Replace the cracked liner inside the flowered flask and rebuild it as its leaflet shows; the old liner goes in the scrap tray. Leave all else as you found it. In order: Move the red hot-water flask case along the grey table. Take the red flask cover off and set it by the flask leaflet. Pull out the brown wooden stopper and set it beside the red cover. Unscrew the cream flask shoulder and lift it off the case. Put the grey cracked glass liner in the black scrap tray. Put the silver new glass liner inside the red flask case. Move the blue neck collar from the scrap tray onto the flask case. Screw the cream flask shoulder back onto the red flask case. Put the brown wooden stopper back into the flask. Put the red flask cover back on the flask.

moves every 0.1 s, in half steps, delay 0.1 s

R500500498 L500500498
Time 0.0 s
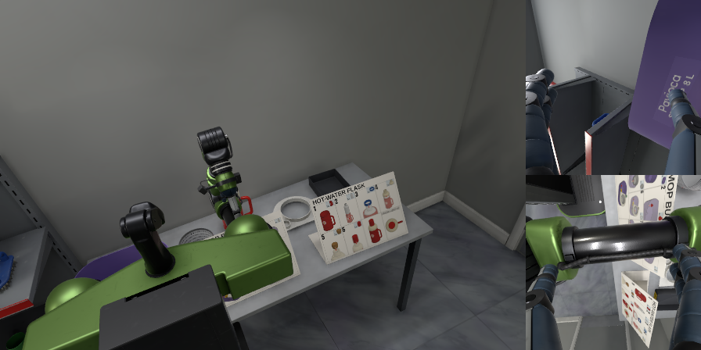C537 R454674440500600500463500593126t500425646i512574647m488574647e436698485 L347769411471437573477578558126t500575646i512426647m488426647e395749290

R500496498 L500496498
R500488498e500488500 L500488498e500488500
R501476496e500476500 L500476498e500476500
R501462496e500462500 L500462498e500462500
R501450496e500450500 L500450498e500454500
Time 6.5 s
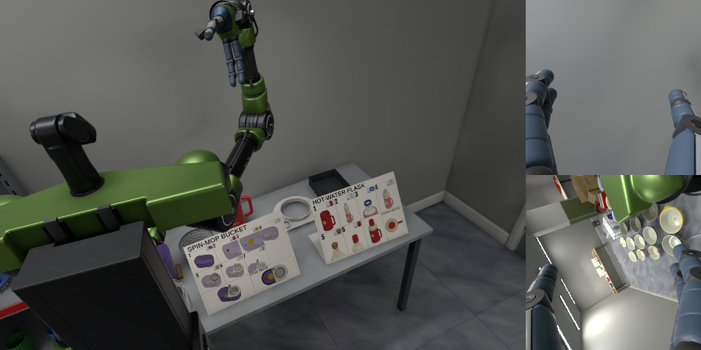C537 R476548436495538408522591536126t500425646i512574647m488574647e482629492 L365720506501470595570568520126t500575646i512426647m488426647e338731364

R593362534425504504500 L617570594450542459500
R598370546425500506500 L620574589444540458500
R605382555425496508500 L618576585440540458500
R614398568426492513500 L615578576434538459500
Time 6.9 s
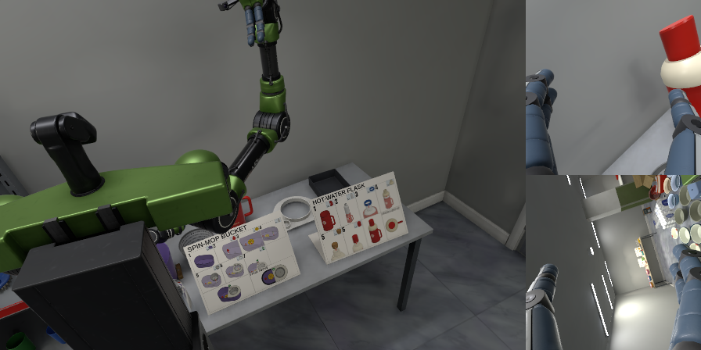C537 R493525443493496400519598495126t500425646i512574647m488574647e494629487 L385733522520497598586549484126t500575646i512426647m488426647e342732386

R619414579428490515500 L608576565432538461500
R624432589430486517500 L597568552431534465500
R625448595430482517500 L584558539435530467500
R626466603432478519500 L564542525444524474500
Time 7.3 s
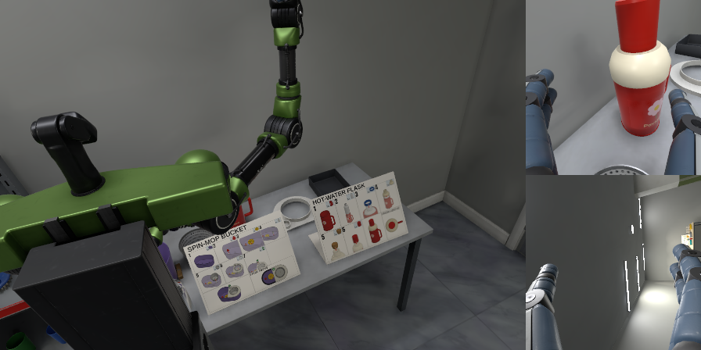C537 R511512456500461408513591462126t500425646i512574647m488574647e500632483 L402745532539524589587521456126t500575646i512426647m488426647e345729402

R622484607435476521500 L545530515456516481500
R619504611439472524500 L523516506473510489500
R613520614441470524500
R605538617443468524500 L500500498
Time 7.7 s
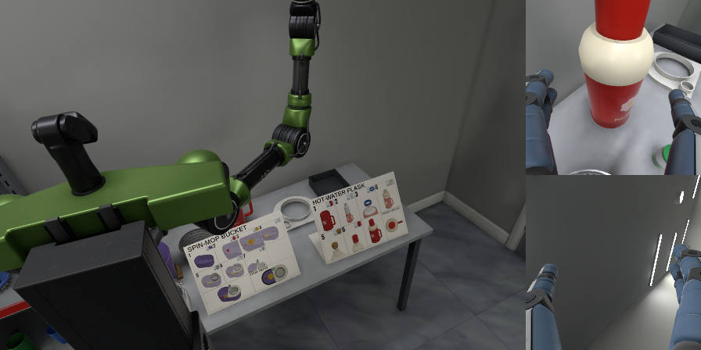C537 R535510478520429432511570430126t500425646i512574647m488574647e506642479 L410750534550539577584500445126t500575646i512426647m488426647e348724416

R598554621447468525500
R588570622449466525500
R578582623451466527500
R564594619453466527500
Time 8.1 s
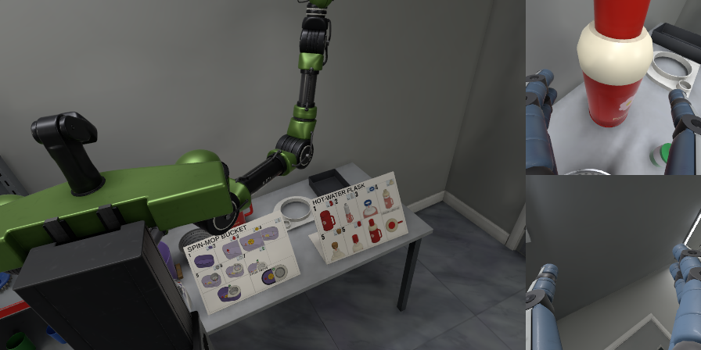C537 R552520500542417462517548414126t500425646i512574647m488574647e507652477 L410750534551539577584500445126t500575646i512426647m488426647e348724416

R552602618455466528500
R539610613457466528500
R525610605461466526500
R513580572474476517500
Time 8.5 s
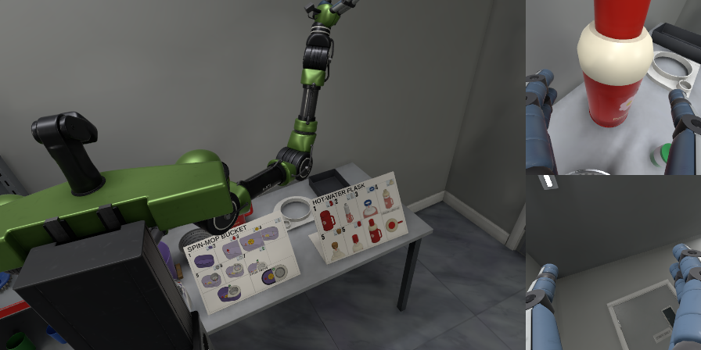C537 R560539521559420493528529409126t500425646i512574647m488574647e505663475 L410750534551539577584500445126t500575646i512426647m488426647e348724416

R504542535
hold
hold
hold
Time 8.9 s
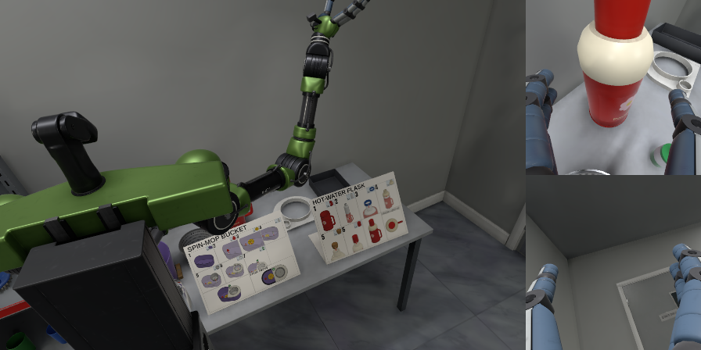C537 R561545526562422501533525409126t500425646i512574647m488574647e504666475 L410750534551539577584500445126t500575646i512426647m488426647e348724416

hold
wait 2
R495494493
L498498496
hold
